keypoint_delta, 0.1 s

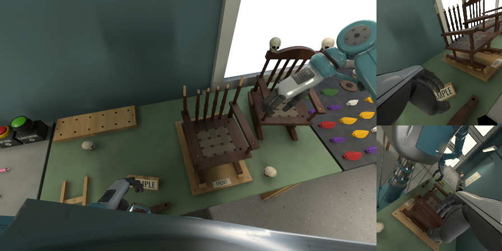R 267 413 327, -2 100 1, -97 -2 -23, 41, tips 15 18 124, 24 75 125, 6 75 125. L -160 583 113, 33 94 4, 1 4 -100, 32, tips 15 -23 124, 24 -70 125, 6 -70 125. Base. Camera 1460, 0 84 55, 100 0 0

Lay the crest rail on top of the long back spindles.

R500500500501500501501501501t500500500i500500500m500500500 L494509476508499504490501511t500500500i500499500m500500500 B500500500
